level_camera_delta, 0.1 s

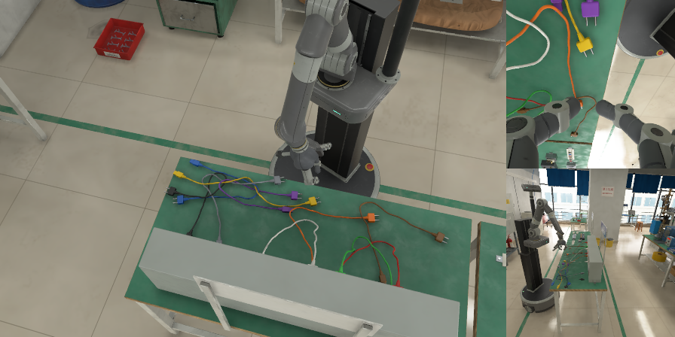R 155 1487 809, 36 93 -10, 23 1 97, 19, tips 0 -25 174, 30 122 159, 0 17 175, -30 119 162. Base. Camera 2471, -4 87 49, 100 5 0

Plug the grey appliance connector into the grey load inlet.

R465481487500512499515t500496502i500502498m500511504r500506495 B500500500
